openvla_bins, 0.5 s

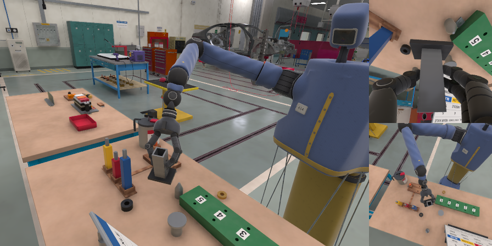R -91 151 823, -15 97 -21, 97 10 -23, 39, tips 0 -30 176, 15 31 178, -15 32 178. Base. Camera 657, 5 -92 -39

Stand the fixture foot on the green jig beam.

166 126 107 111 71 100 41 128 128 128 128 128 128 128 128 128 128 128 128
